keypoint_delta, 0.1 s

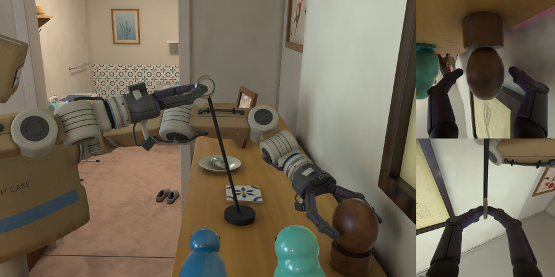R -18 128 727, 89 -19 40, -41 0 91, 0, tips 0 -8 145, 0 7 146. L 264 347 593, 43 32 -84, 89 0 46, 87, tips 0 52 146, 0 -52 147. Camera 1797, 0 30 95, 100 -1 0

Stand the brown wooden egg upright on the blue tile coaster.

R500500500t500509496i500488495 L500500500503499502495499498t500500500i500499500
